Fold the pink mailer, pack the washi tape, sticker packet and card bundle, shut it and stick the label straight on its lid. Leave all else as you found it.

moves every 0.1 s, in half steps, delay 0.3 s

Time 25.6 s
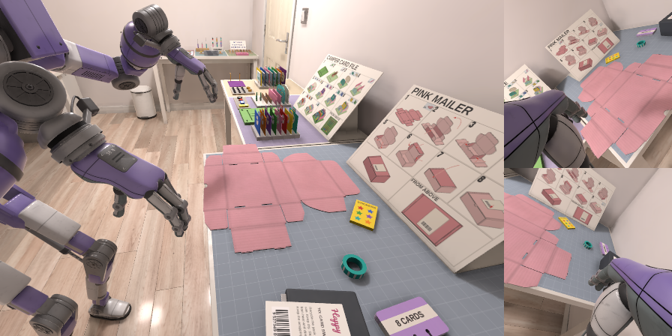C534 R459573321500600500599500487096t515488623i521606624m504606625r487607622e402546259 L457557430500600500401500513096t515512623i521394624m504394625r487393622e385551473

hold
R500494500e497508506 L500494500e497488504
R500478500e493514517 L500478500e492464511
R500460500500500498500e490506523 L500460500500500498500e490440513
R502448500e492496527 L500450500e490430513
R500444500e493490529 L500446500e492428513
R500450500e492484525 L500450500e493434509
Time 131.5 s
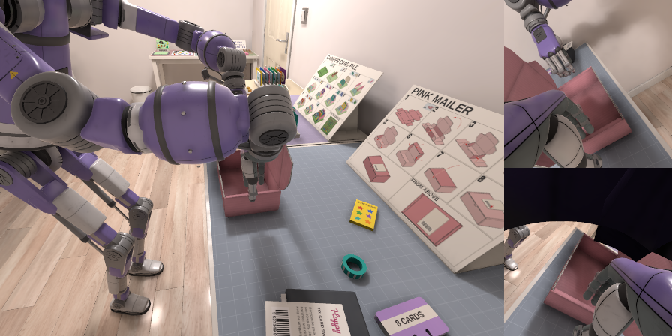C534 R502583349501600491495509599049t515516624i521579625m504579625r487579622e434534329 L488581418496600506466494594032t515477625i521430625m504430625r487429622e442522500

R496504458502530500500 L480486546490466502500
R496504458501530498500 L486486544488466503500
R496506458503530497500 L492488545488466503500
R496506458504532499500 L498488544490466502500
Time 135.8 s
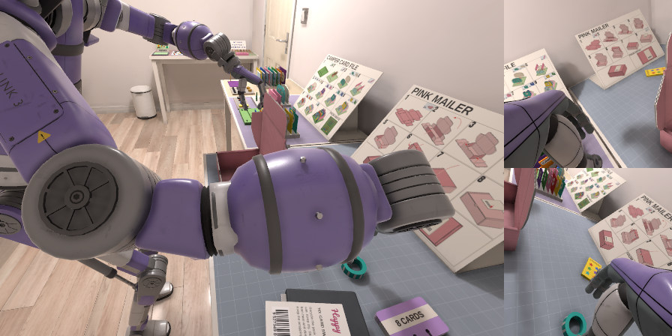C534 R552586320500600499552500586067t515506624i521588625m504588625r487588622e469539291 L504570449509596475400509498032t515477625i521430625m504430625r487429622e412518502

hold
hold
hold
hold
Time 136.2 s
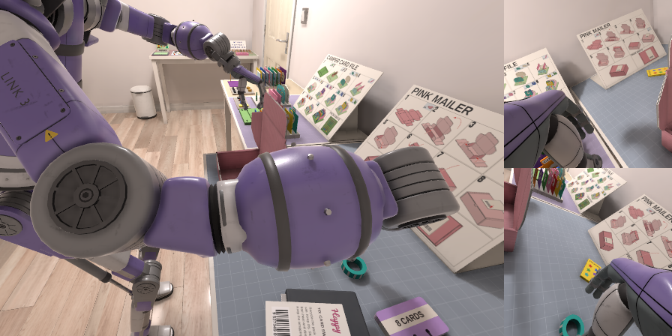C534 R552586321500600499551500586067t515506624i521588625m504588625r487588622e469539292 L503569450509596475400509498032t515477625i521430625m504430625r487429622e412518503

R506532498
R512564497500498500500
R512568499
R510562499
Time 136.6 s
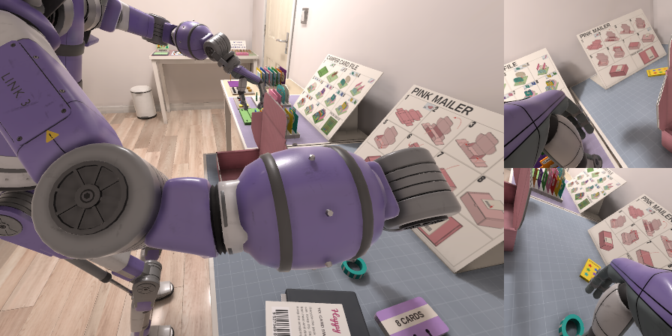C534 R552587321501600499551500586067t515506624i521588625m504588625r487588622e470539293 L503569450509596475400509498032t515477625i521430625m504430625r487429622e412518503

R506552498
R502536500500498498500
R500520500
R500508500500500500500
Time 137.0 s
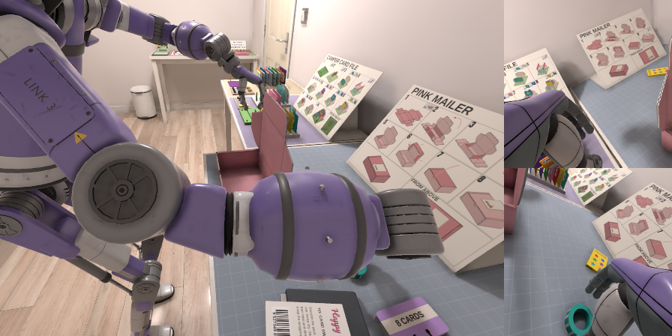C534 R554601320500600500551500586067t515506624i521588625m504588625r487588622e473542300 L503570450509596475400509498032t515477625i521430625m504430625r487429622e412518503

hold
Rt500505500i500497500m500497500r500497500
Rt500511500i500491500m500492500r500492500
Rt500514500i500488500m500488500r500488500
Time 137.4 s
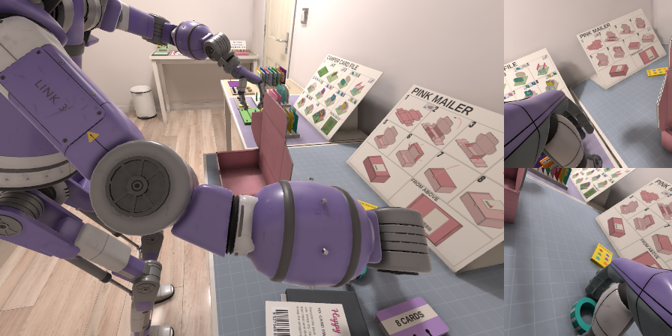C534 R555605320501600500550499587067t515506624i521588625m504588625r487588622e474542301 L503569450509596475400509498032t515477625i521430625m504430625r487429622e412518503

Rt500512500i500488500m500488500r500488500
Rt500510500i500489500m500489500r500489500
Rt500503500i500498500m501500500r500496500
Rt501508499i500498500m500500499r500499500
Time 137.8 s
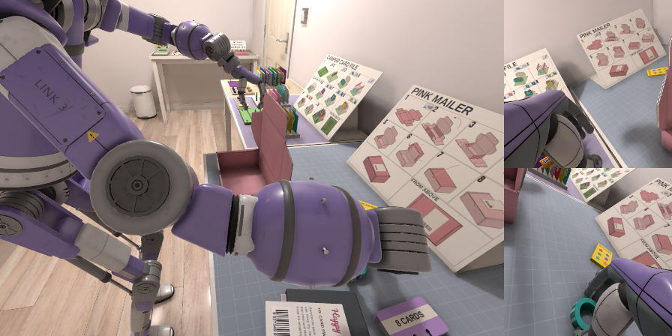C534 R555605320501600500550500587044t515518624i521577625m504576625r487576622e474542301 L503570450509596475400509498032t515477625i521430625m504430625r487429622e412518503

Rt501512498i500496499m500499499
Rt501511498
Rt500512498i500492499m500494499r500497500
Rt500511498
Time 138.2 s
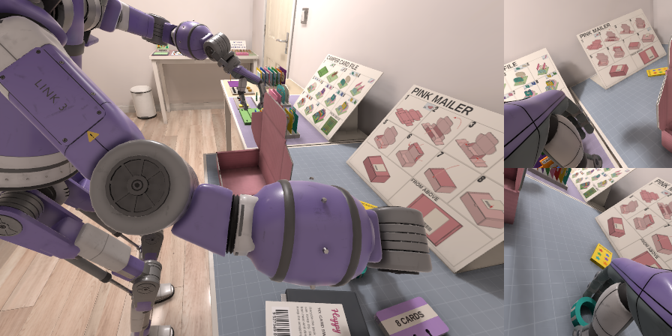C534 R555605320501600500550500587039t515521624i521574625m504575625r487572622e474542301 L503570450509596475400509498032t515477625i521430625m504430625r487429622e412518503

hold
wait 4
R498474500
R496444500
R484426503498502502500
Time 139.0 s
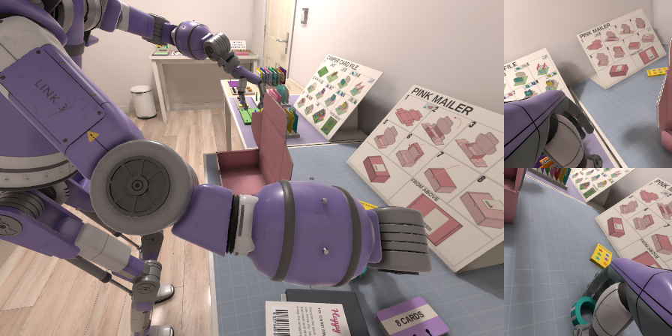C534 R555605320501600500550499587038t515521624i521574625m504574625r487569622e474542301 L503570450509596475400509498032t515477625i521430625m504430625r487429622e412518503

R465428512496506508500
R439450521493510512500
R418476528493512516500
R408490533493514518500
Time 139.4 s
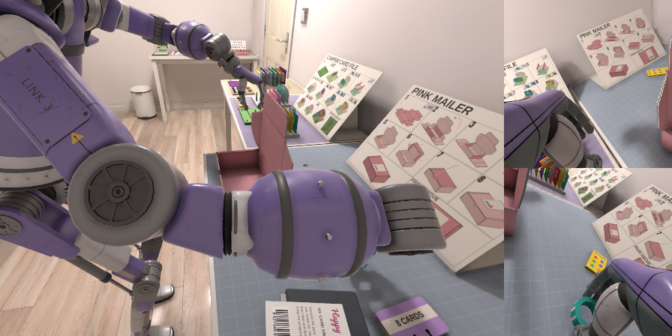C534 R552592321499600499551502586038t515521624i521574626m504574625r487569622e469540293 L503569450509596475400509498032t515477625i521430625m504430625r487429622e412518503

R408490533491514518500
R408490533491514518500
R410492533493514518500e470486468
R410492535493514516500
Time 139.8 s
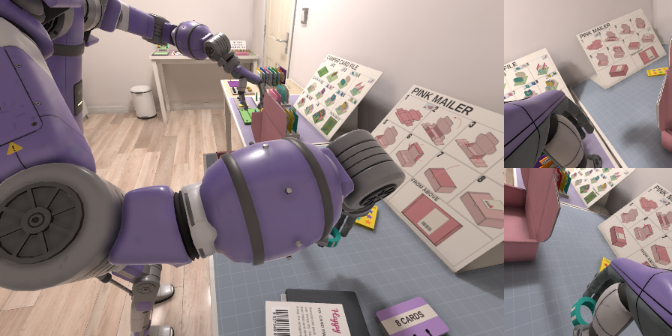C534 R534587327488599493559513580038t515521624i521574626m504574625r487569622e458540283 L503570450509596475400509498032t515477625i521430625m504430625r487429622e412518503

R416492542493514512500
R429492560498516502500
R446494579503516490500
R463496590507516480500
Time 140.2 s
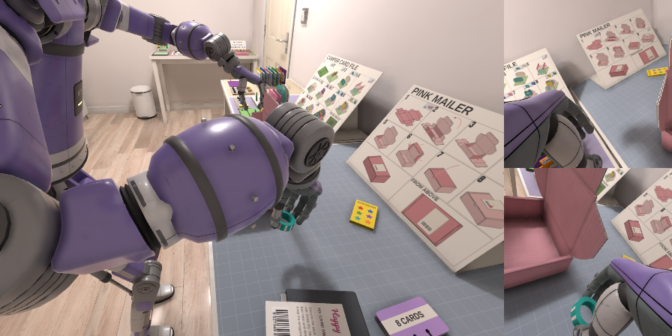C534 R514585334476596488565525572038t515521624i521574626m504574625r487569622e452538277 L503570450509596475400509498032t515477625i521430625m504430625r487429622e412518503

R475498595509516474500
R479498599512514471500
R481496591511514473500
R489498554507508484500
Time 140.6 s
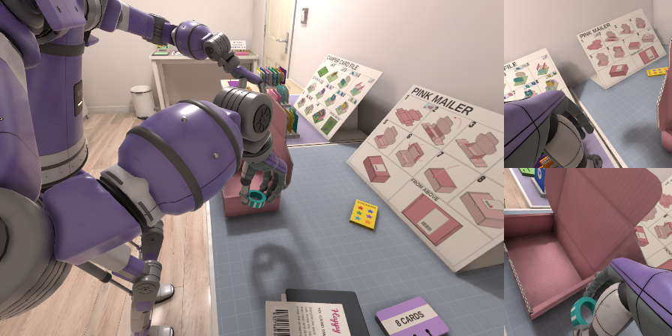C534 R503584352485599493575516564038t515521624i521574626m504574625r487569622e449546281 L503570450509596475400509498032t515477625i521430625m504430625r487429622e412518503

R497500516
R502500500500500498500
R502500498
hold
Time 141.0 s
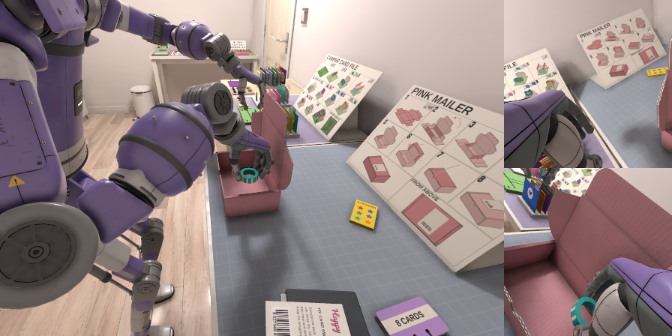C534 R500583368500600500581500559038t515521624i521574626m504574625r487569622e447554289 L503570450509596475400509498032t515477625i521430625m504430625r487429622e412518503

R500508500
R500540500
R498572500500502500500
R496578500
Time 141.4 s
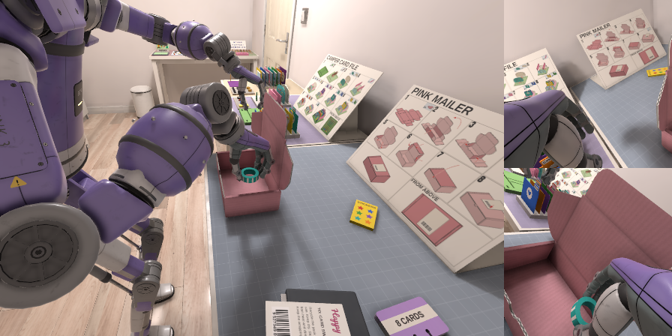C534 R501583368501600500581500559038t515521624i521574626m504574625r487569622e447554289 L503570450509596475400509498032t515477625i521430625m504430625r487429622e412518503

R496570500
R500552500500500500500
R500538500
R500518500
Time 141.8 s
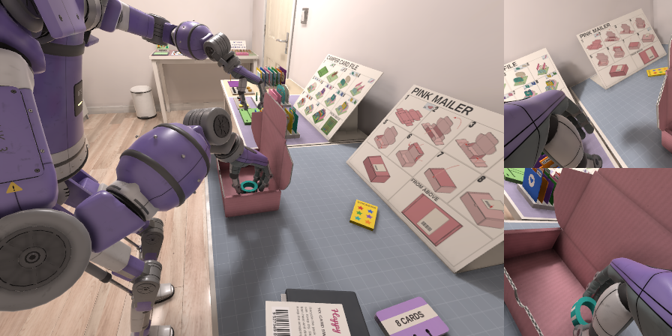C534 R500597368500600500582500558038t515521624i521574626m504574625r487569622e441558290 L503570450509596475400509498032t515477625i521430625m504430625r487429622e412518503

hold
hold
Rt500506499i500496499m500498500
Rt501500500i500499500m500499500
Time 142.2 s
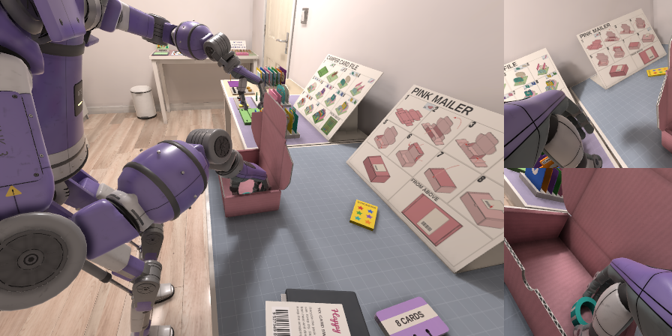C534 R500604368501600500582500558038t515521624i521573625m504574625r487569622e440559291 L503569450509596475400509498032t515477625i521430625m504430625r487429622e412518503

Rt500499500i500501500m500501500r500501500
Rt500499500i500502500m500502500r500502500
Rt500498500i500503500m500503500r500503500
Rt500497500i500504500m500503500r500504500
Rt500492500i500508500m500506500r500510500
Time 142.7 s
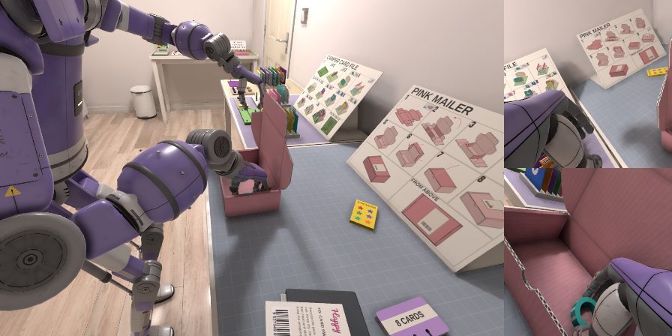C534 R500604368501600500582500558041t515519624i521574625m504575625r487569622e440559291 L503570450509596475400509498032t515477625i521430625m504430625r487429622e412518503

Rt500492500i500509500r500510500
Rt500493500i500508500m500505500
Rt500497500
R500484500t500501500i499502500
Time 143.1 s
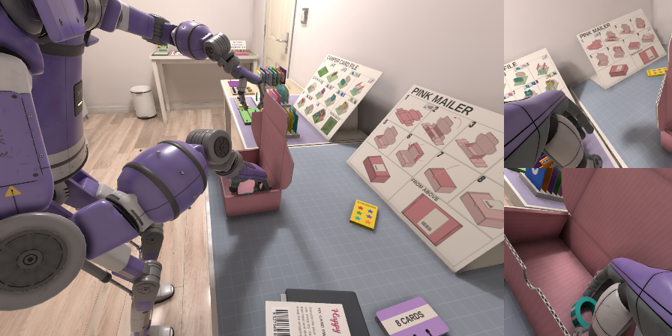C534 R500604368500600500582500558051t515514624i521579625m504580625r487578622e440559291 L503570450509596475400509498032t515477625i521430625m504430625r487429622e412518503

R498456500
R496426498t500502500i500497500m500499500
R492406496m500498500
R485414479496500508500t500493500i500504500m500505500r500507500
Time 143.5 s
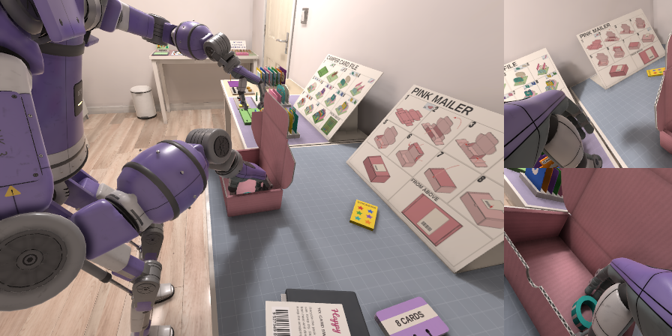C534 R500601368500600500582500558059t515511624i521585625m504584625r487582622e441558290 L503570450509596475400509498032t515477625i521430625m504430625r487429622e412518503

R472444453491498520500t500488500i500511500m500512500r500513500
R466472430486496529500t500483500i500515500m500516500r500517500
R462490418484496533500t500483499i500513500m500517500r500517500
R469500412486498535500t500484496i500516496m500516497r501516497
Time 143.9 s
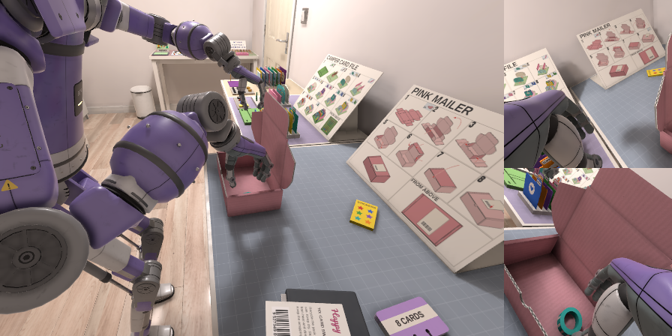C534 R497584364497600498581504558063t515508624i521586625m504586625r487586622e446552285 L503570450509596475400509498032t515477625i521430625m504430625r487429622e412518503

R481504409490500538500
R514506423500506530500m500505498r500505498
R561508443515514519500
R592510463524518509500
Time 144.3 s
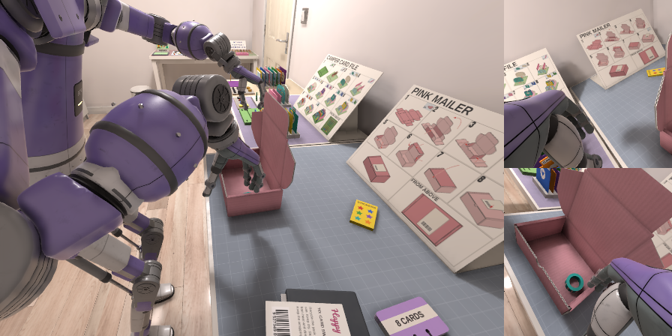C534 R489581346473595488576529558096t515487622i521606624m504607624r488608620e445538273 L503570450509596475400509498032t515477625i521430625m504430625r487429622e412518503

R606510473526520503500
R603510491518510497500
R599508513507494486500
R595508531499484478500
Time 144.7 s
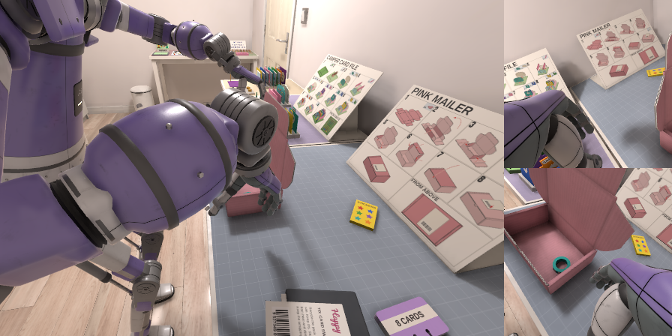C534 R503583335459591503577533554096t515484621i521610622m504610623r487611619e447538274 L503570450509596475400509498032t515477625i521430625m504430625r487429622e412518503

R596506541495478474500
R596506543491476472500
R594506543491476472500
R592506545491476472500
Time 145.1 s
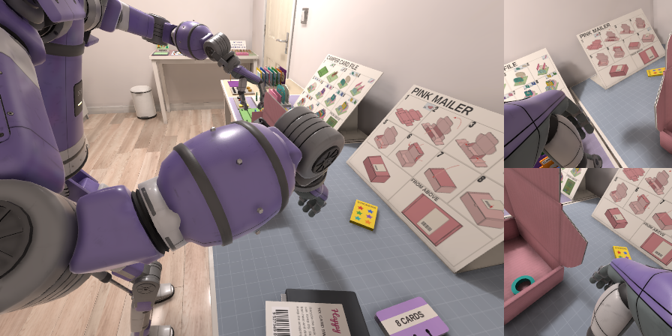C534 R525585338469595506577522560096t515484620i521610622m504610623r487611619e460543286 L503570450509596475400509498032t515477625i521430625m504430625r487429622e412518503

R594506545492476470500
R592508543491476472500
R594508543491474472500
R596508543492474470500
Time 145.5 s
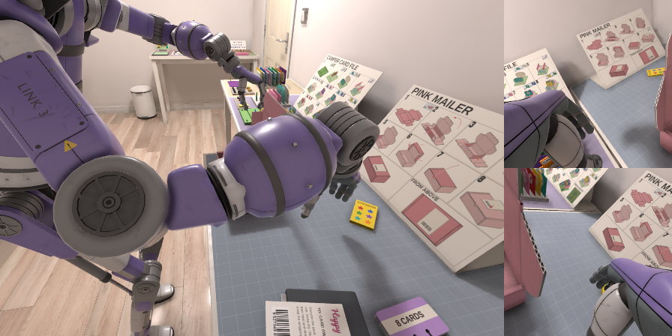C534 R546586347487599497568511572096t515484620i521610622m504610623r487611619e472544301 L503570450509596475400509498032t515477625i521430625m504430625r487429622e412518503

R596508543494476470500
R572504534495482478500
R533502518495490488500
R508500504
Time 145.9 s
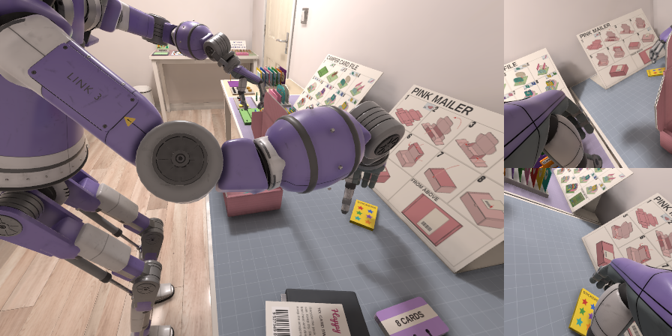C534 R568588356509599492555502584096t515484620i521610622m504610623r487611619e484538318 L503570450509596475400509498032t515477625i521430625m504430625r487429622e412518503

hold
hold
R500532498
R500562496
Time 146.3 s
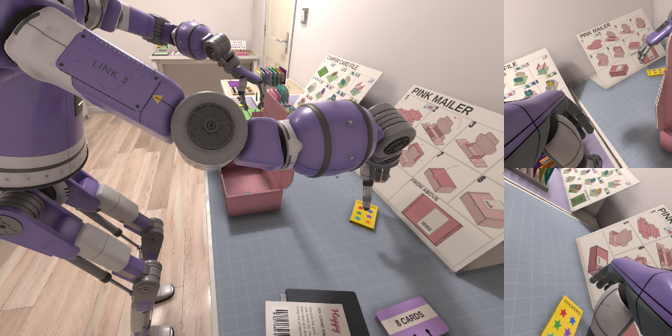C534 R575588359517598490549500587096t515484620i521610622m504610623r487611619e486536322 L503570450509596475400509498032t515477625i521430625m504430625r487429622e412518503

R498566498
R500552498
R500544500
R500536500
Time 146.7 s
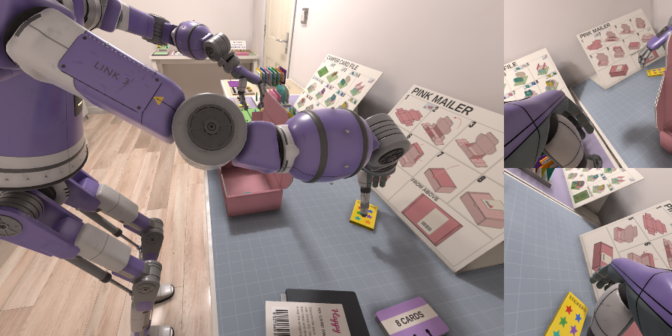C534 R575597358517598490549500587096t515484620i521610622m504610623r487611619e486537326 L503570450509596475400509498032t515477625i521430625m504430625r487429622e412518503

R500520500
hold
hold
Rt500502501i500498501m500499501r500497502
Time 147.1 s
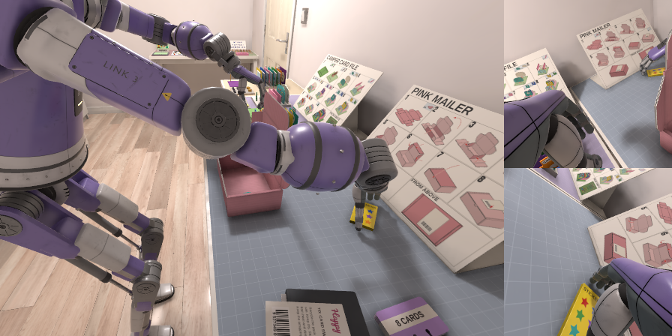C534 R574606358517598490549500587096t515484620i521610622m504610623r487611619e488536331 L503570450509596475400509498032t515477625i521430625m504430625r487429622e412518503

Rt500507504i500493504m500493503r500491502
Rt500510504i500489504m500489503r500487502
Rt500510503i500488503m500489502r500489501
Rt500508501m501489500r500489500
Ri500493501m500490500r500496500
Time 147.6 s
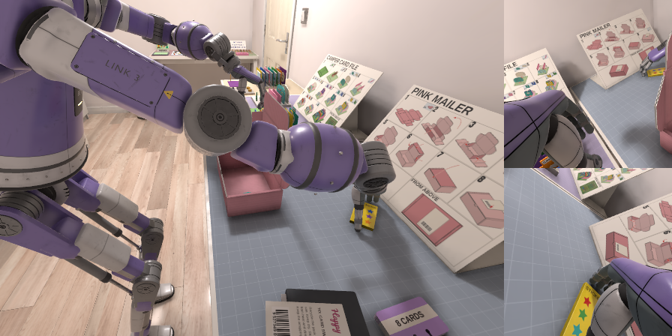C534 R575605358518598490549500587096t515488623i521607623m503607624r487605621e488535331 L503570450509596475400509498032t515477625i521430625m504430625r487429622e412518503

Rt501500500i500493501m500501500r500496500
Ri500492501
hold
Ri501492501
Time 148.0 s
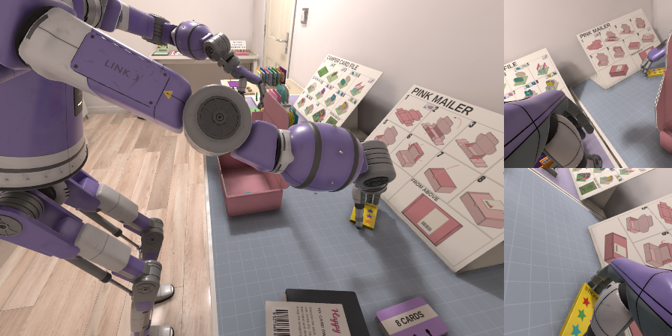C534 R575605359518598491549499587089t515494624i521601625m504596625r487593622e488536331 L503570450509596475400509498032t515477625i521430625m504430625r487429622e412518503

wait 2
Rt500504501i500496501
Rt500509501i500493501m500498500
Rt500514502i500490502m500496500
Rt500514502i500489502
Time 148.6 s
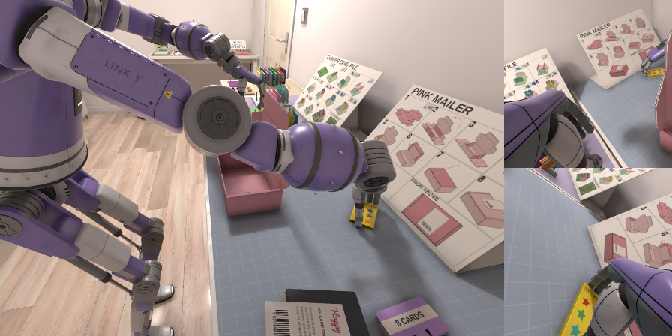C534 R575605359518598491549499587089t515494624i521598625m504599626r487591622e488536331 L503570450509596475400509498032t515477625i521430625m504430625r487429622e412518503

R498508498i500488501m500496500
Ri500489501
hold
Rt501512501
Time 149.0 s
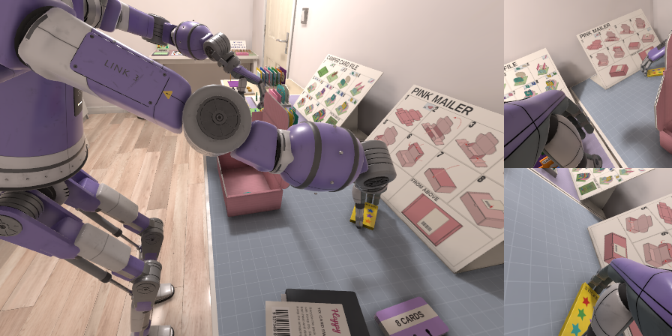C534 R575605358518598491549499587086t515498625i520598625m504598625r487591622e488535331 L503569450509596475400509498032t515477625i521430625m504430625r487429622e412518503

hold
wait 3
R498476496
R496444496
R483422489502498502500
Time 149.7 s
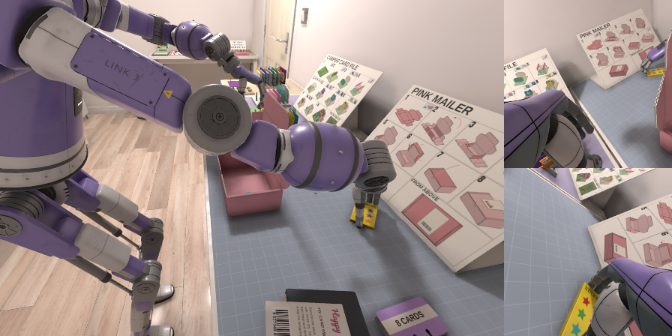C534 R575605359518598491549499587085t515497625i520597625m504598625r487591622e488535331 L503570450509596475400509498032t515477625i521430625m504430625r487429622e412518503

R461422480506494504500
R436450465508490506500
R416476452512486509500
R407488445513484511500e441518407
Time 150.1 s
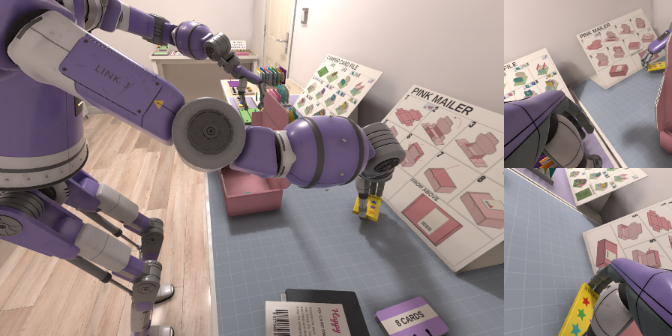C534 R572592357517598491548500587085t515497625i521597625m504597625r487591622e483539318 L504569450509596475400509498032t515477625i521430625m504430625r487429622e412518503

R407488445511482511500
R409490447512482509500
R409492447513484511500
R409490447513484511500
